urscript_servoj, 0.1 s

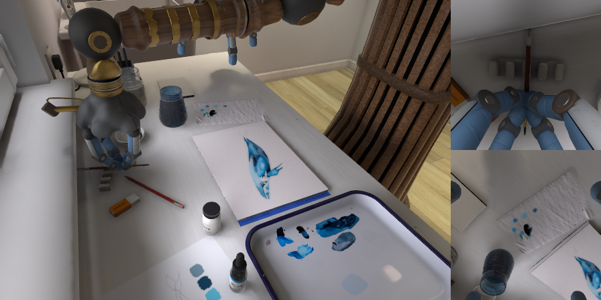R joints 38 58 -76 118 66 -116 -20, 578 -104 200, 0 0 -100, 0 100 0, 195, tips 0 -110 179, 109 0 179, 0 109 179, -109 0 179. L joints -24 62 54 42 -45 -86 118, 898 135 42, 6 0 -100, 60 -80 4, 0, tips 0 9 179, 9 1 179, -1 -9 179, -10 -1 179. Torso joints 321. Camera 853 668 477, -28 -72 -63, -94 35 2
servoj([0.6640, 1.0151, -1.3195, 2.0602, 1.1472, -2.0194, -0.3462]) # right
rq_move(0) # right
set_thumb([0.000, -0.110, 0.179]) # right
set_index([0.109, 0.000, 0.179]) # right
set_middle([0.000, 0.109, 0.179]) # right
set_ring([-0.109, 0.000, 0.179]) # right
servoj([-0.4237, 1.0802, 0.9442, 0.7341, -0.7810, -1.5076, 2.0640]) # left
rq_move(255) # left
set_thumb([0.000, 0.009, 0.179]) # left
set_index([0.009, 0.001, 0.179]) # left
set_middle([-0.001, -0.009, 0.179]) # left
set_ring([-0.010, -0.001, 0.179]) # left
set_torso([0.321])

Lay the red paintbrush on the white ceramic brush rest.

servoj([-0.4169, 1.0848, 0.9425, 0.7177, -0.7768, -1.4903, 2.0691]) # left
set_thumb([0.000, 0.000, 0.173]) # left
set_index([-0.006, 0.000, 0.169]) # left
set_middle([0.000, 0.006, 0.170]) # left
set_ring([0.005, 0.000, 0.170]) # left
